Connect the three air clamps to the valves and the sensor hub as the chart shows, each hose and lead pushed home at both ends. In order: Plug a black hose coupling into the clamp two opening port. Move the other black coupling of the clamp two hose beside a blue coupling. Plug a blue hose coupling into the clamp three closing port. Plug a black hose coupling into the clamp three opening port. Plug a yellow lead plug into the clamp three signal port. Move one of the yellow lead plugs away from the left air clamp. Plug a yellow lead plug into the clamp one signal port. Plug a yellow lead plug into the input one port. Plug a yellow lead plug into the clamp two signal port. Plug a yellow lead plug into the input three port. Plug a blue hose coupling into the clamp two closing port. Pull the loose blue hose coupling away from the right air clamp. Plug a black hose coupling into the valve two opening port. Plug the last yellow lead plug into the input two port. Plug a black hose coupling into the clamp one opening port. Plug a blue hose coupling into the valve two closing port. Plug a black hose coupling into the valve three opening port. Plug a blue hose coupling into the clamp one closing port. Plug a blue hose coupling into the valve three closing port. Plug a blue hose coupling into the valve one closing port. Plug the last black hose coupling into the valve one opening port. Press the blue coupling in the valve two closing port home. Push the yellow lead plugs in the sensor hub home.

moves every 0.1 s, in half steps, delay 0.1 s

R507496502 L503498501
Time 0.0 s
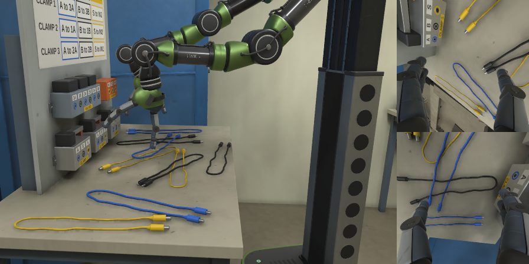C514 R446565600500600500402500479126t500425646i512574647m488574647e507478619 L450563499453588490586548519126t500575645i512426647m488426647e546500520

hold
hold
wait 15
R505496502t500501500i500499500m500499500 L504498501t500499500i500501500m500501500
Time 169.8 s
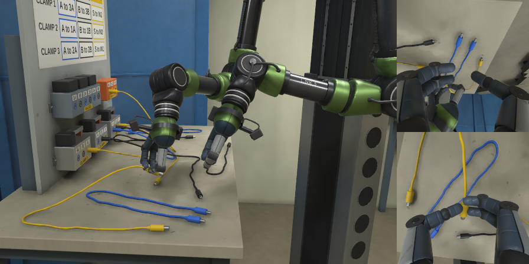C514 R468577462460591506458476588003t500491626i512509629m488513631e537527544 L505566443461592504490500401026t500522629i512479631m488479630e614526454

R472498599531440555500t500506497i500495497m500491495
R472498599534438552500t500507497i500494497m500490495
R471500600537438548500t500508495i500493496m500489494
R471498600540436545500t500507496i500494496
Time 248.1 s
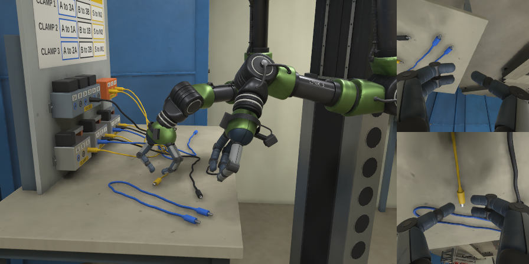C514 R471591494494598481596500472026t500478630i512521630m488521630e551528561 L510566425461592496510500400026t500522629i512479631m488479630e615525459

R497530503
R499532503
R501528502
R503522501
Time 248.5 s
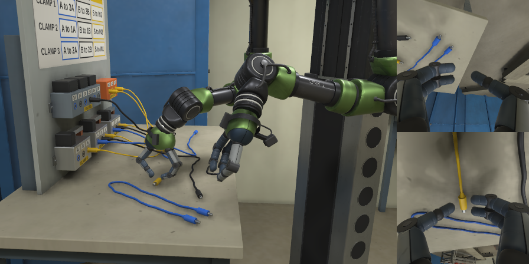C514 R470596494495598481596500472026t500478630i512521630m488521630e550528560 L510566425461592496510500400026t500522629i512479631m488479630e615525459

R502514499t500505500i500496500m500496500
R502510499i500495500m500495500
Rt500505500
R501506502t500505500i500495500m500495500
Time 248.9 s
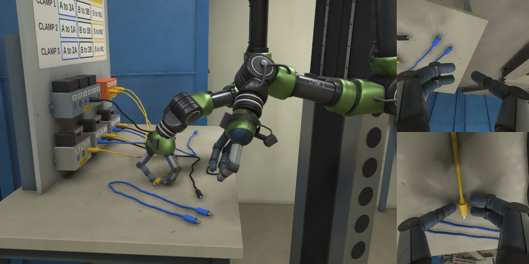C514 R470599494494598481596500472018t500482630i512518630m488517630e550528560 L510566425461592496510500400026t500522629i512479631m488479630e615525459

Rt500505500i500496500m500495500
R503506501t500505500i500496501m500495500
R503506501t500499500i500499501m500498500
Rt500503498i500498499m500497498
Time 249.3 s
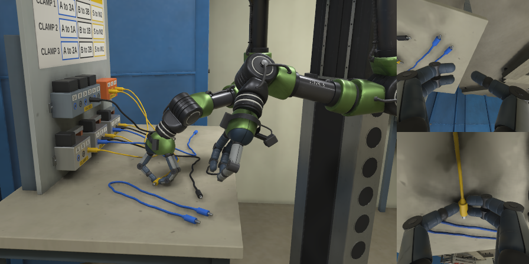C514 R470599494494598481596500472010t500486629i512514630m488514631e550528560 L510566425461592496510500400026t500522629i512479631m488479630e615525459

Rt500508495i500495497m500494496
Rt500512493i500493497m500492495
hold
Ri500493498m500492496
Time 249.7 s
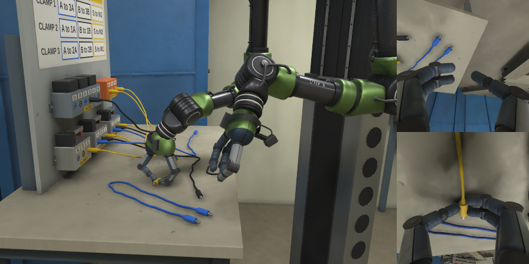C514 R470599494494598481596500472008t500488627i512513629m488513630e550528560 L510566425461592496510500400026t500522629i512479631m488479630e615525459

R503502501t500509495
R503498501
R502490499
R502478493500496500500
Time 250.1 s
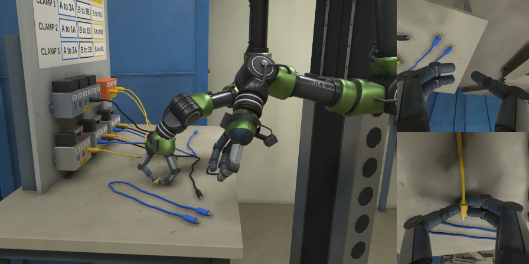C514 R470599494495598481596500472007t500488627i512513629m488513630e550528560 L510566425461592496510500400026t500522629i512479631m488479630e615525459

R502464482500494500500t500507496i500494497m500493497
R502452470500490500500t500506497i500494497m500494497
R502444459500488500500
R500438449500486500500
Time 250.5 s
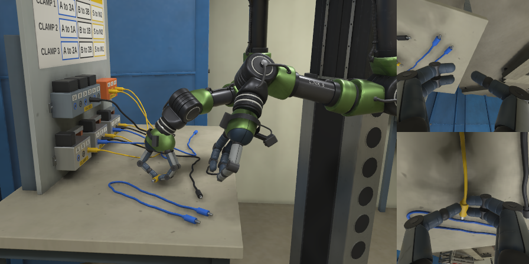C514 R470594491495598481597500475007t500489627i512513630m488513630e549528559 L510566425461592496510500400026t500522629i512479631m488479630e615525459

R503436444500484500500
R502436442500486500500
R502438442500488500500
R502442442500492500500
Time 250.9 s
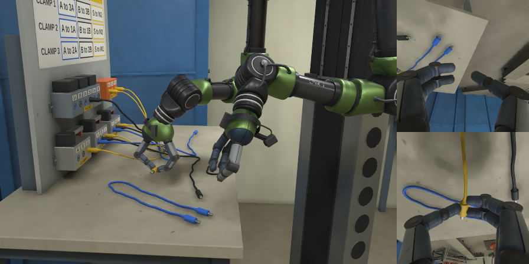C514 R470584482497598481599500483007t500489627i512513630m488513630e545528555 L510566425461592496510500400026t500522629i512479631m488479630e615525459

R502444442
R503446444
R503448444
R503448444
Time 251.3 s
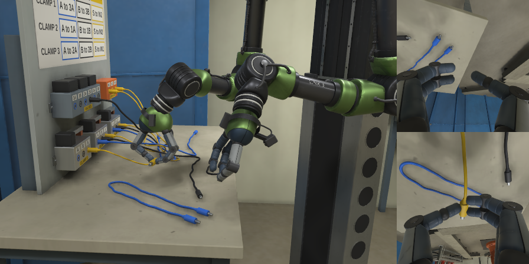C514 R470575472497598481599500486007t500489627i512513630m488513630e541528549 L510566425461592496510500400026t500522629i512479631m488479630e615525459

R502450446
R501454451
R501460457
R501470468
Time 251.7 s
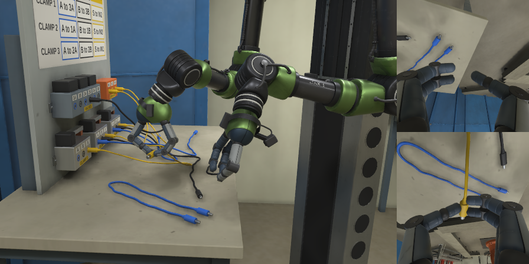C514 R470567463497598481599500486007t500489627i512513630m488513630e536527542 L510566425461592496510500400026t500522629i512479631m488479630e615525459

R501480480
R503488490
hold
hold
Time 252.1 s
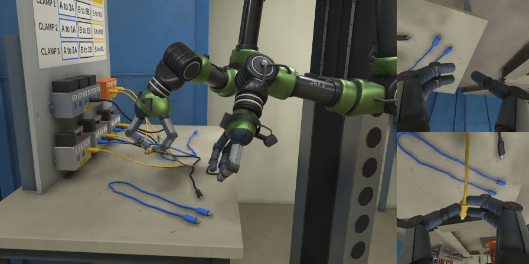C514 R471564460497598481599500486007t500489627i512513630m488513630e535526539 L510566425461592496510500400026t500522629i512479631m488479630e615525459

hold
R497496516498502501500
R493494532500508500500
R485488565500518500500
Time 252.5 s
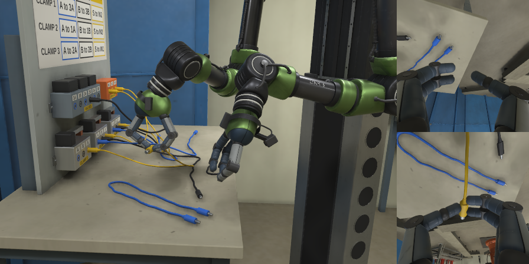C514 R470563461497598480599500485007t500489627i512513630m488513630e536526540 L510566425461592496510500400026t500522629i512479631m488479630e615525459

R476482592499526498500
R470476622499536498500
R465474643499542498500
R463470656499546498500m500493497
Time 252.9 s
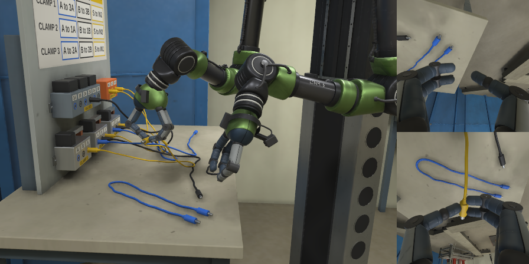C514 R465560478494598480595499468007t500489627i512513630m488513630e539527547 L510566425461592496510500400026t500522629i512479631m488479630e615525459

R461470661499546498500t500508496i500493497
R461470661499546498500t500509495i500492496m500492496
R461470661499548498500i500491496m500491496
R461470661499548496500t500509494m500491495
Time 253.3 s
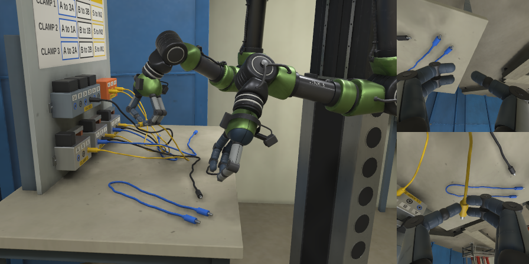C514 R459555504491598481583497444006t500489627i512513630m488513630e544528554 L510566425461592496510500400026t500522629i512479631m488479630e615525459

R460468659499548498500
R461470661499546498500
R461470661499546498500
R461470661499546498500
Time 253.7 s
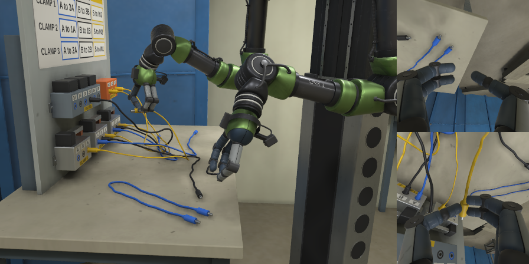C514 R452551530488598482566494425006t500490627i512513630m488512630e545528555 L510566425461592496510500400026t500522629i512479631m488479630e615525459

R459468662499548498500
R459468662499548498500
R459468662499548498500
R461470661499546498500
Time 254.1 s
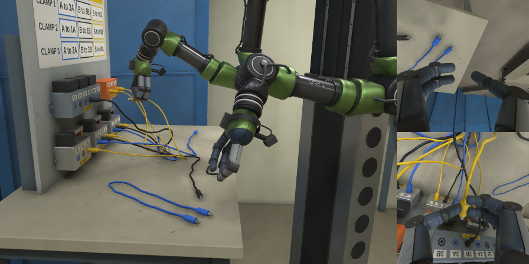C514 R445546556485597484544492410006t500490627i512513630m488512630e539528554 L510566425461592496510500400026t500522629i512479631m488479630e615525459

R460470659499546498500
R456476648500542500500
R452484632500536500500
R450496601500528500500
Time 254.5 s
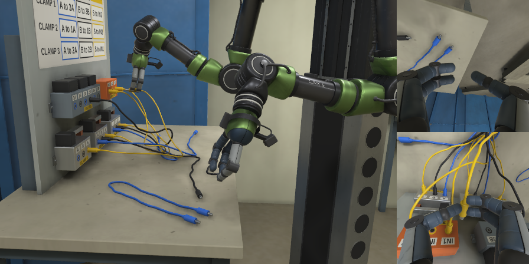C514 R438542580482597487521490403006t500490627i512513630m488512630e527526558 L510566425461592496510500400026t500522629i512479631m488479630e615525459

R450506574500520500500
R456514542
R463516520
R474512505t500506498i500494497m500493497
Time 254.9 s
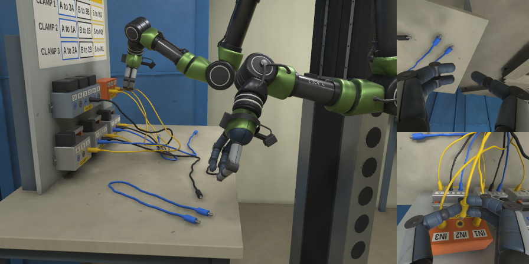C514 R430544590481597488513490401006t500490627i512513630m488512630e519524561 L510566425461592496510500400026t500522629i512479631m488479630e615525459

R485506501501502502500
R496502499
hold
hold
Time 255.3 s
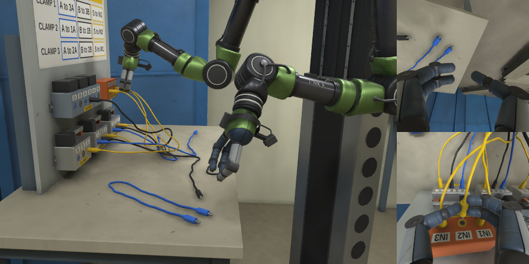C514 R428545590480597488512490401006t500489628i512513631m488512631e518524561 L510566425461592496510500400026t500522629i512479631m488479630e615525459

R502498499
hold
hold
R503496497
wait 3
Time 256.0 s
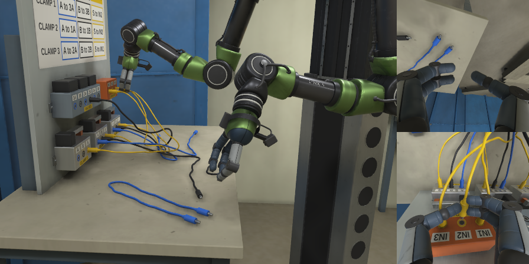C514 R428545590480597488512490401006t500489628i512513631m488512631e518524561 L510566425461592496510500400026t500522629i512479631m488479630e615525459

R498496501500496500500
R494494500499494498500
R489492500501492497500
R487492500501492497500
R487494500
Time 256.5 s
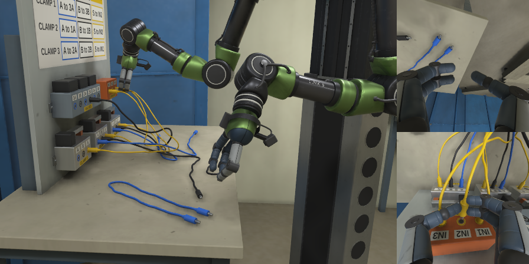C514 R426544590482598488515490402006t500490628i512513631m488512631e516523562 L510566425461592496510500400026t500522629i512479631m488479630e615525459

R487498500500496500500
R489500500
R489502500
R490500502
